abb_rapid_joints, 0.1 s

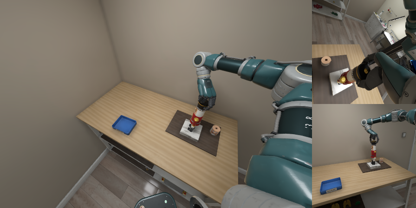R joints 111 55 -120 80 117 -114 -159, 460 -363 305, 0 1 -100, -100 -1 0, 48, tips 17 15 124, 24 78 125, 6 77 125, -10 43 56, -22 42 51. Torso joints 841. Base. Camera 133 -23 714, 67 -15 -72, -22 -97 0
MoveAbsJ [110.9,55.4,-120.4,79.9,117.1,-114.1,-159.2], vmax, fine, tool0;
g_MoveTo 47.7;
Set_thumb [16.6,14.7,124.5];
Set_index [24.0,77.5,125.2];
Set_middle [6.2,77.3,125.0];
Set_ring [-9.8,42.7,55.5];
Set_little [-21.7,41.5,50.8];
Set_torso [841.4];
Set_base [0.0,0.0,0.0];

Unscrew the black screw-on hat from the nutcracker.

MoveAbsJ [111.0,55.4,-120.5,80.1,116.7,-114.3,-159.2], vmax, fine, tool0;
g_MoveTo 32.4;
Set_thumb [16.3,27.8,122.5];
Set_index [23.4,72.0,124.2];
Set_middle [6.1,71.9,123.5];
Set_ring [-10.1,42.6,55.6];
Set_little [-21.0,40.7,51.5];
